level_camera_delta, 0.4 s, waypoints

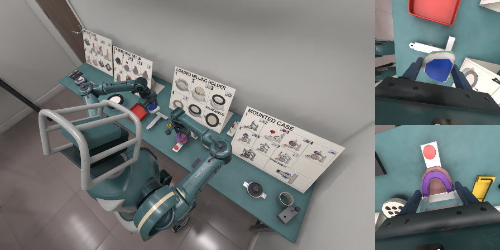R -121 881 507, 0 100 0, -81 0 58, 84. L -315 814 676, 1 100 1, 58 -1 82, 71. Base. Camera 947, -9 83 55, 99 11 0

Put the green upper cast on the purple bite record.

R500477499500500500460 L507484492500500500486 B500500500
